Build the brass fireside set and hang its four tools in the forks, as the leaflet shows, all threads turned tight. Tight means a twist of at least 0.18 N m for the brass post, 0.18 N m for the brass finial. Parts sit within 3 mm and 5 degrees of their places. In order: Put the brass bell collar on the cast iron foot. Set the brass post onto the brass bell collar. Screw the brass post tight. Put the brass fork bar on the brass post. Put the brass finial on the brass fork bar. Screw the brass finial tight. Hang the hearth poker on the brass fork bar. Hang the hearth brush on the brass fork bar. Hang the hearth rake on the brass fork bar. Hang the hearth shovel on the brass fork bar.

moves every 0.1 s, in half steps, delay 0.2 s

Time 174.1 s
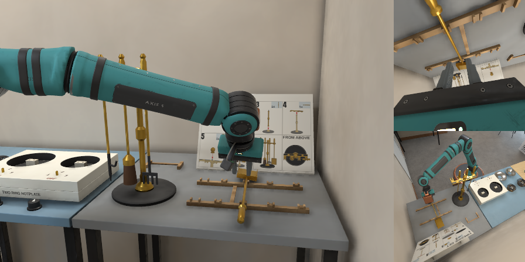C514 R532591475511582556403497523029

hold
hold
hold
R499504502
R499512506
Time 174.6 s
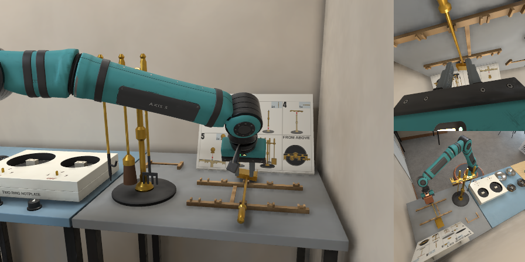C514 R532591475511582556402499519029

R502526513501500498500
R502538517501500498497
R505550521
R504554523501500498497
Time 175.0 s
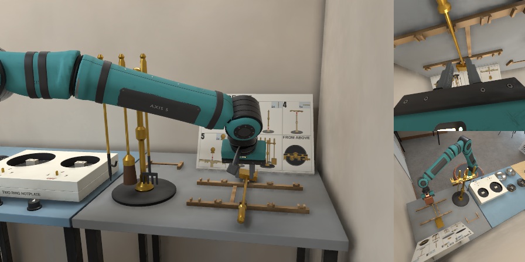C514 R533594476511582557402500520029

R504552523
R502546522
R500538516
R499532513
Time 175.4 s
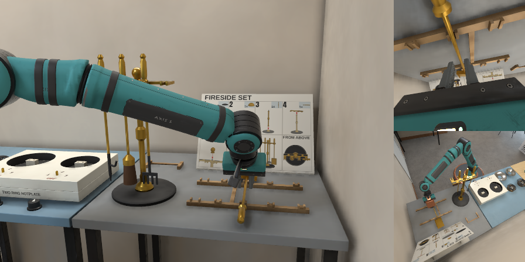C514 R534604480512581557402500520023

R500522509
R500514504
hold
hold
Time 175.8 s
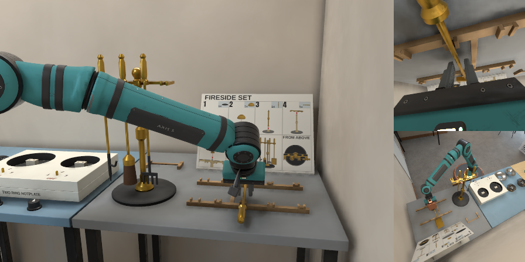C514 R534610483512581557402500520023

R498496499
R498496499500500500478
hold
hold
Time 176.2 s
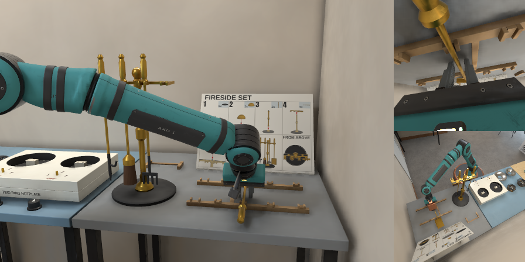C514 R534611483512581557402500520016

R500496500
R500492500
R500486500
R500476500
R499462497
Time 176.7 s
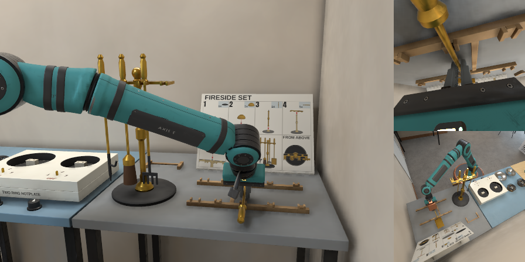C514 R534611483511582557402500519008

R496452498
R496448498
R498454499
R498464499
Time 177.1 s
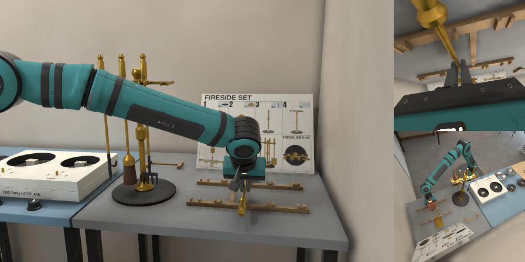C514 R534604483512582557402500520008

R498474499
hold
hold
hold
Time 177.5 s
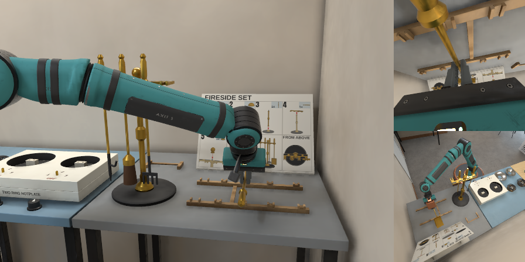C514 R534599483512582557402500520008

R496490498501502503500
R490482497502506505500
R482470495505516512500
R470462493509528521500
R458452488513544535500
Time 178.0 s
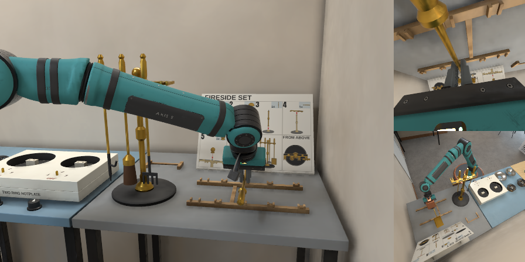C514 R533598483511582557402498522008

R448446487516554545500
R438442484518564554500
R432440483520572559500
R427436483522576564500
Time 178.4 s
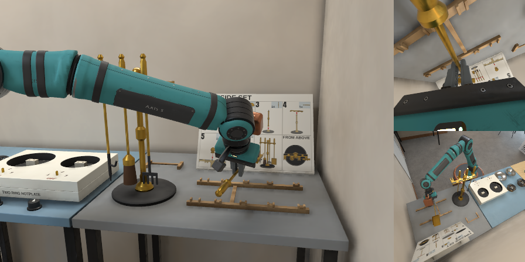C514 R526591481510579560415475546008

R427430483522576567500
R427424483521574569500
R427416483520572571500
R427410483519572572500
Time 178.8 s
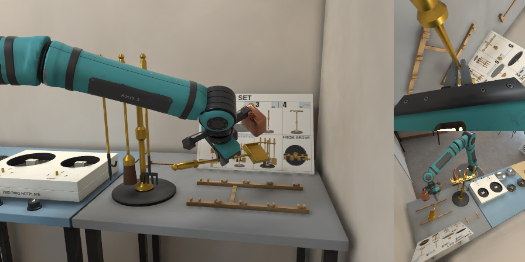C514 R514580479509574566461442571008

R426408482520570575500
R427412483520570575500
R427420483520568575500
R427434483519566577500
